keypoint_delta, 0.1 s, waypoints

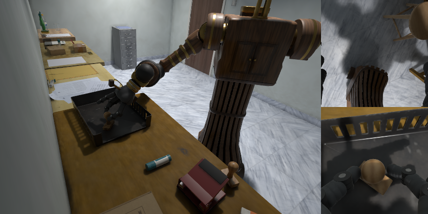R -201 428 637, -64 70 -32, -50 -6 86, 33, tips 0 -27 145, 23 85 142, 0 24 146, -23 78 145. L 773 238 552, -17 95 -25, -97 -21 -14, 126, tips 0 76 145, 23 -74 147, 0 -74 147, -23 -74 147. Camera 1285, 2 51 86, 100 -5 0

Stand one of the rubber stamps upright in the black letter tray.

R500500500504500493496499507t500496500i500513491m500504500r500514492 L500500500
